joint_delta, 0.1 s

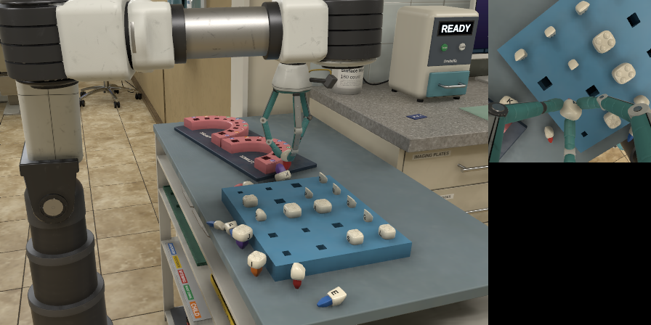R joints 94 15 -95 87 -87 86 46, 492 74 128, -1 0 -100, -91 -42 1, 20, tips 0 -15 199, 15 8 199, -14 8 199. Torso joints 364. Base. Camera 67 -903 527, 29 88 -37, 95 -31 2

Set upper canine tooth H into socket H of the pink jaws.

R494451506433498501267485t500511497i484492495m516491494
